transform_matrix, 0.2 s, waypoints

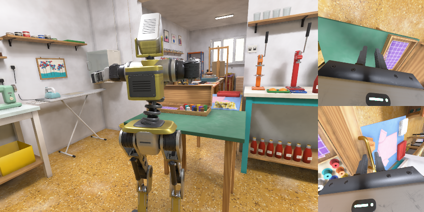R 720 -102 251, 63 -15 -76, 74 -18 64, 21. L 422 229 157, 20 -5 -98, 95 -23 21, 23. Base. Camera -855 -281 399, 94 26 -23, 25 -97 -5
right matrix: 0.230 0.744 0.628 0.720 0.973 -0.177 -0.146 -0.102 0.002 0.645 -0.764 0.251; gripper: 0.021
left matrix: 0.236 0.951 0.200 0.422 0.972 -0.231 -0.048 0.229 0.000 0.206 -0.979 0.157; gripper: 0.023
base: 0.000 0.000 0.000

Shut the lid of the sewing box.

right matrix: 0.229 0.742 0.630 0.724 0.973 -0.177 -0.146 -0.102 0.003 0.646 -0.763 0.247
left matrix: 0.236 0.948 0.213 0.422 0.972 -0.231 -0.050 0.229 0.002 0.218 -0.976 0.156
